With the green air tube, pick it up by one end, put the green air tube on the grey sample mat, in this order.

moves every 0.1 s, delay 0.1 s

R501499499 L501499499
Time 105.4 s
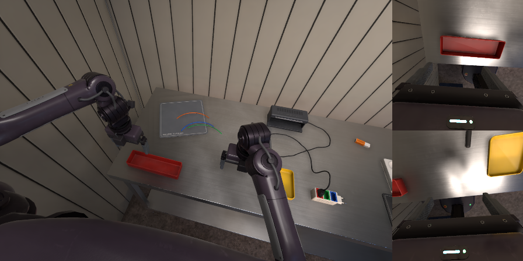C554 R537658316500600500596500472110e552624229 L439657339500600500596500472110e389574287

B500499496
B501495485
L501499498 B503489470
B504484456
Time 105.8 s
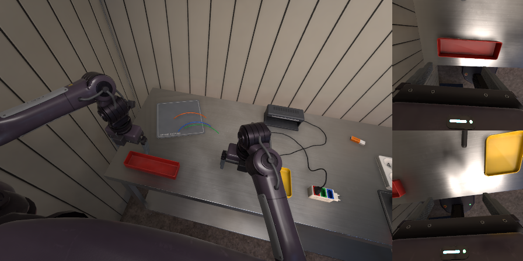C554 R538658316501600500596499472110e553624229 L440657339501600500596499473110e390574286

B505481444
B505478436
B505476431
B505476430
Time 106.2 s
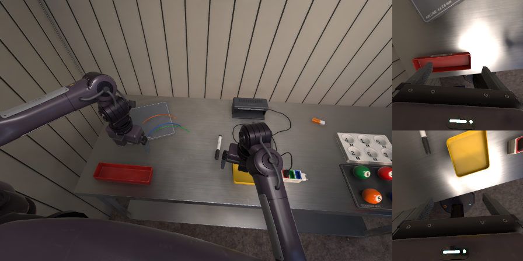C554 R538658316500600500596500472110e550624229 L440657339500600500596500472110e386575284

B505476431
B505478437
R500500498 B504481445
B503485456
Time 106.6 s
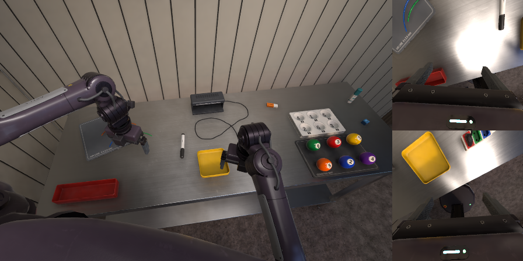C554 R537658316500600500596500472110e550624230 L439657339500600500596500472110e386574285

B503490470
B502495485
hold
hold
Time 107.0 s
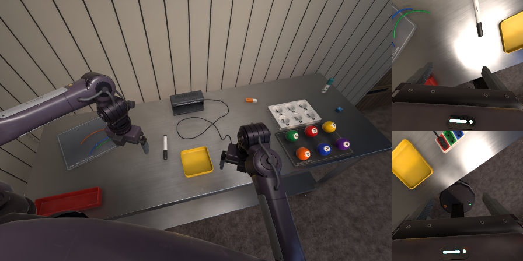C554 R537658316500600500596500472110e550624228 L438657339500600500596500472110e388574287

hold
hold
hold
hold
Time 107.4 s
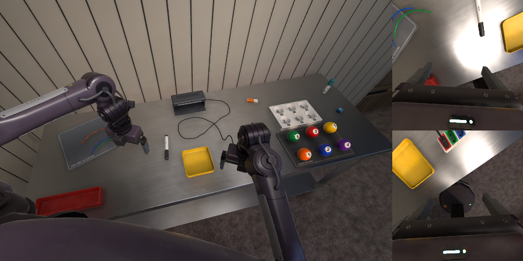C554 R538658316500600500596500472110e552624229 L439657339500600500596500473110e390574287

hold
hold
L499499499500499500500
L498500503501495500500
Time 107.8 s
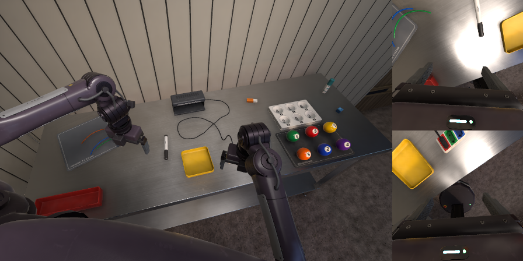C554 R537658316500600500596500472110e552624229 L439657339500600500596500473110e389574287

L497502508502491500500e501495504
L495503512502487500500e502494506
L493503515502484500500e502495505
L492505515503482500500
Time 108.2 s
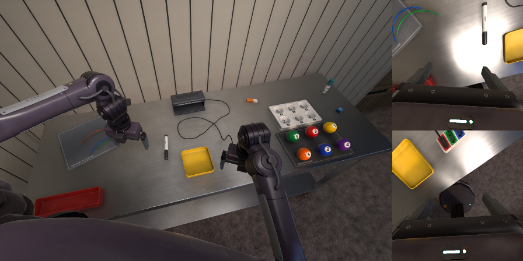C554 R538658316500600500596500472110e552624229 L437658344500600502599500489110e390573288

L491505516503482500500
L491505515503483500500
L492505515503483500500
L492507515503482501500
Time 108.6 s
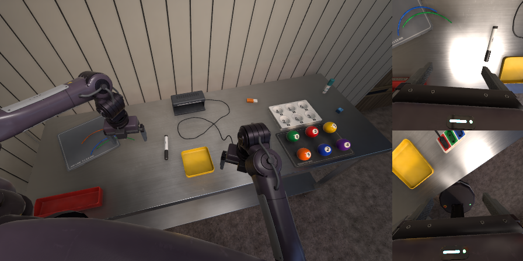C554 R538658316500600500596500472110e552624228 L433661351499600506599500516110e391573290

L492507515503482501500
L491507516503482501500
L491508516503483501483
L491509515503483501500
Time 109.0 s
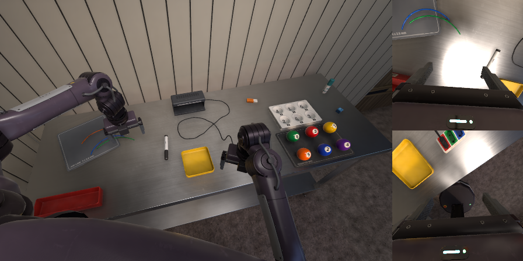C554 R538658316500600500596500472110e552624228 L429665359496599509591500542110e393576291

L491510515502483502466
L491511514502482502500
L491511514503482502460
L491513515503483502464
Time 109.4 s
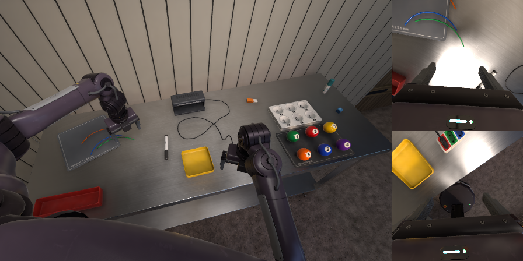C554 R538658316500600500596500472110e552624228 L424671366491599510576500565089e398579295

L491515516502483502461
L491518515502482502500
L491521514502483502473
L492526513502485502500
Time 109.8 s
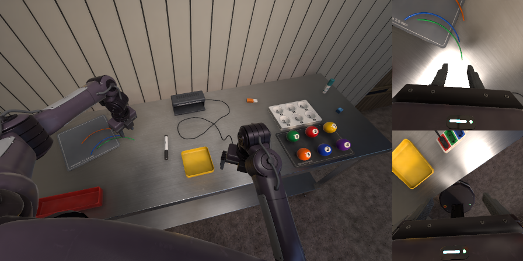C554 R538658316500600500596500472110e552624228 L420679373485598510555500583036e406584299

L493529511502486502500
L496527506501491502500
L499521502501496502500
L500510499501499501500
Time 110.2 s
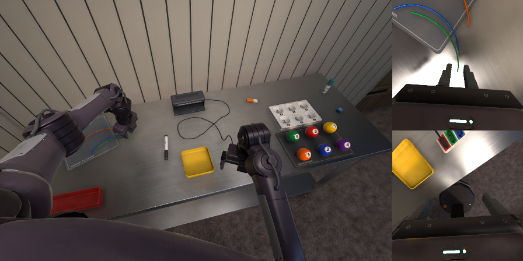C554 R537658316500600500596500472110e552624228 L417691378481598508540500592026e421588304

L500502497
hold
hold
L501498498
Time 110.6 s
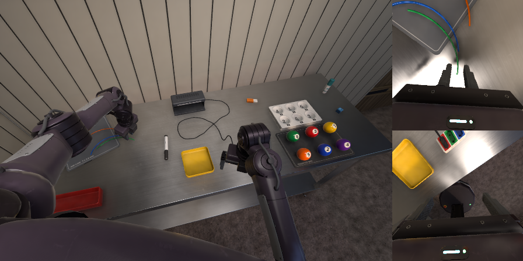C554 R537658316500600500596500472110e552624228 L417693378481598508540500592026e424589306

hold
L502499498
L502501497
L502502497
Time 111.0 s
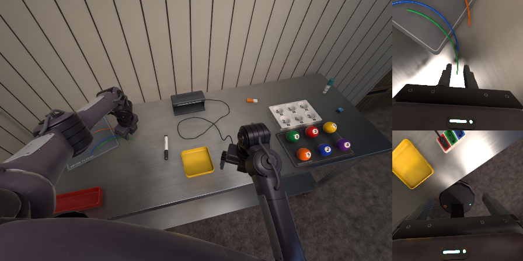C554 R537659316500600500596500472110e552624228 L417694378481598508540500592026e425589306

L502502497
L502502498500499500500
L502503498
L502503498
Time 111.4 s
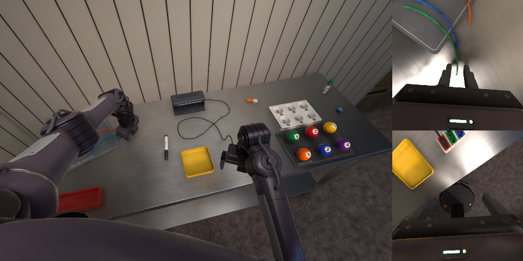C554 R537658316500600500596500472110e552624228 L417696378481598508539500592026e428589307

L502502497
L501502496e509501502
L500501496e506502501
L500501496e506501501
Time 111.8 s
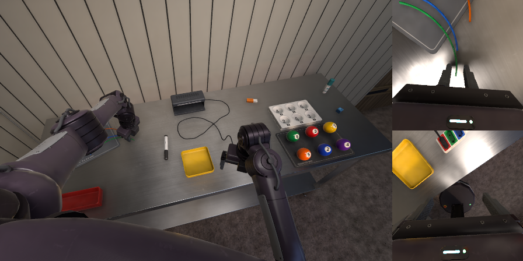C554 R537658316500600500596500472110e552624228 L417698378481598508539500592026e432589308

L501501497
L502501496
L501497496
hold
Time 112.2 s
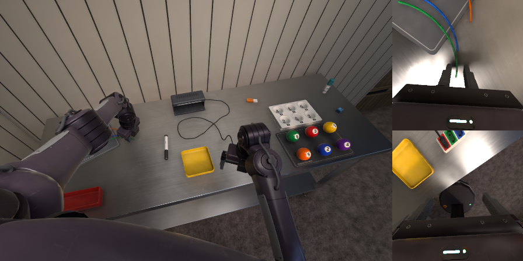C554 R537658316500600500596500472110e551624229 L417699379481598508539500592026e435590309

hold
hold
hold
R501499498
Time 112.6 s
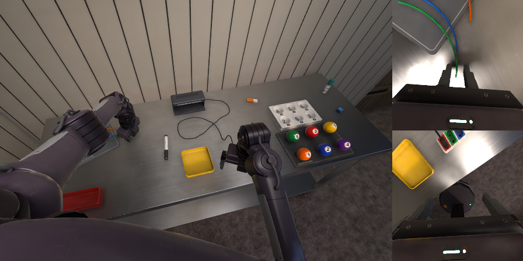C554 R537658316500600500596500472110e552624228 L417699378481598508539500592026e434590308

L502497497500500500474
hold
hold
hold
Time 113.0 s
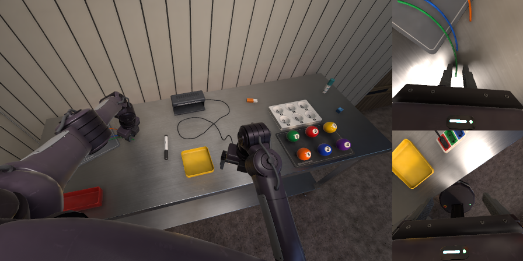C554 R537658316500600500596500472110e552624228 L418699378481598508539500592014e435590308

hold
hold
L501497496
hold
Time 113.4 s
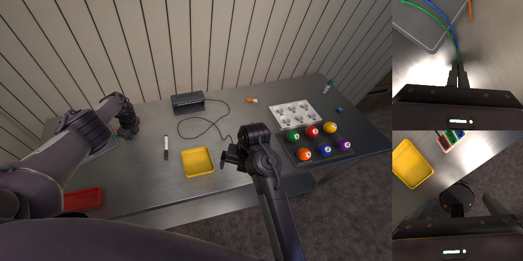C554 R537658316500600500596500472110e552624228 L418699378481598508539500592002e435590308

hold
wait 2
L500488495501500500500
L501479491
L500474483499500500500
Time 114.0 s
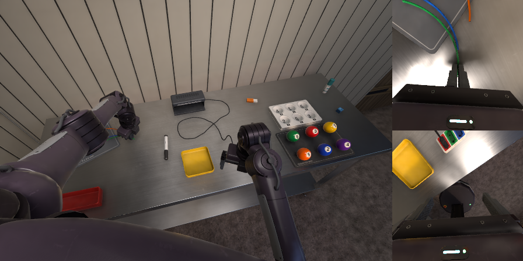C554 R537658316500600500596500472110e551624228 L417697379481598509539499592002e429590307

L499468481
L498464477e462494481
L497461472500500500500
L494460470500501500500
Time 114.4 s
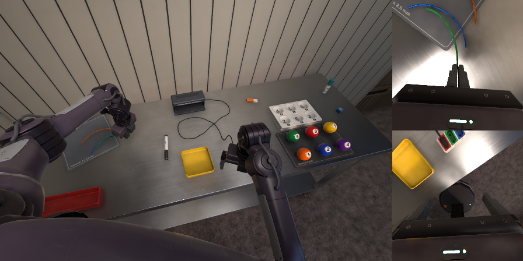C554 R538658316500600500596500472110e552624228 L417684371481598508539500592002e409588298

L491462469
L485464471499502500500e474492477
L478464474499503500500e477496474
L470467482500504500500
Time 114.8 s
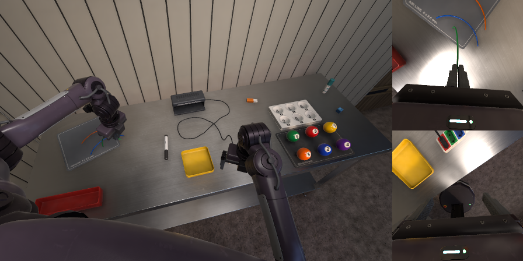C554 R537658316500600500596500472110e552624228 L413667358481598509541500591002e394582288

L463471492500505500500
L459477504499506499500
L458484513500506500500
L459489518500506500500
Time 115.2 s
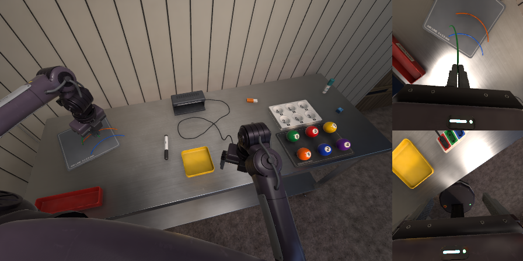C554 R538658316500600500596500472110e552624229 L397655355482598510548500588002e385574281

L460493522500506500500
L464496522501505500500
L468499520501504501500
L473500517500504501500
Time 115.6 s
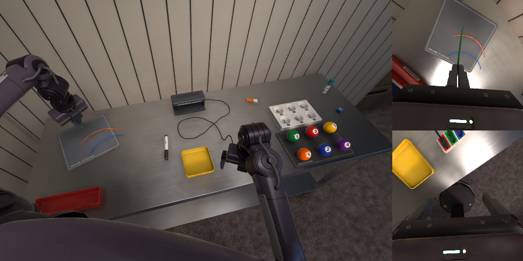C554 R538658316500600500596500472110e552624228 L379652364484598511556500583002e387573283

L478500515500504501500
L483501511501503501500
L487501508501502500500
L492500503
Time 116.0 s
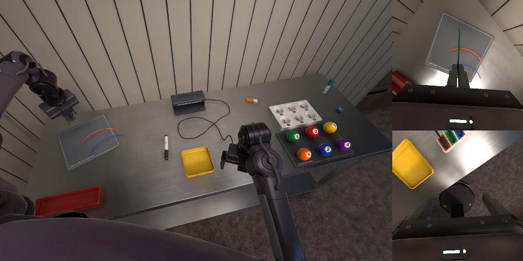C554 R538658316500600500596500472110e552624228 L369653372484598512560500580002e392574290

hold
L501498498500500501500
hold
hold
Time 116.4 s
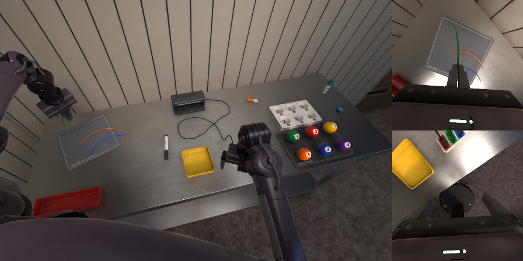C554 R538658316500600500596500472110e552624228 L367653373483598513561500579002e393573292

hold
hold
hold
hold
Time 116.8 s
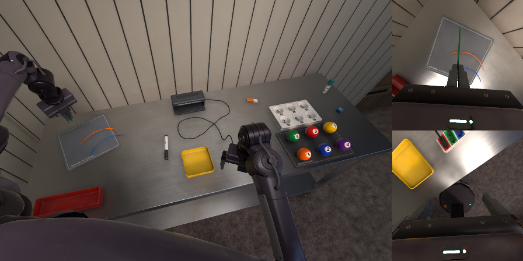C554 R538658316500600500596500472110e552624228 L367653373483598512561500579002e394573292

L501498497
hold
hold
hold
